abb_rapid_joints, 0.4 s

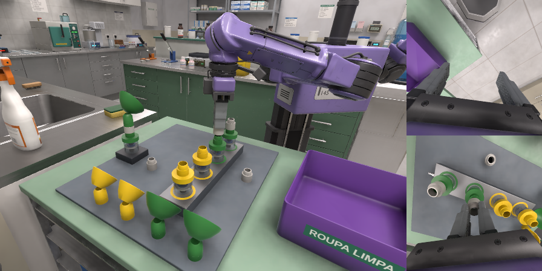R joints 91 -17 -107 121 127 -131 41, 296 -510 152, 0 0 -100, 99 -16 0, 20. L joints 152 13 56 91 0 -100 86, 423 18 282, 0 0 -100, 0 100 0, 94. Torso joints 735. Base. Camera 810 -666 371, -88 19 -44, 20 98 4
T_ROB_R: MoveAbsJ [91.2,-16.7,-106.7,120.9,127.4,-130.7,41.2], vmax, fine, tool0;
T_ROB_R: g_MoveTo 19.5;
T_ROB_L: MoveAbsJ [151.8,12.7,56.4,91.4,0.4,-99.8,86.2], vmax, fine, tool0;
T_ROB_L: g_MoveTo 94.0;
Set_torso [734.6];
Set_base [0.0,0.0,0.0];

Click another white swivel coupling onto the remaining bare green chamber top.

T_ROB_R: MoveAbsJ [89.7,-17.2,-104.9,121.6,128.4,-128.7,40.1], vmax, fine, tool0;
T_ROB_R: g_MoveTo 0.0;
T_ROB_L: MoveAbsJ [151.7,12.6,56.4,91.3,0.4,-99.9,86.2], vmax, fine, tool0;
Set_base [0.1,0.0,0.0];
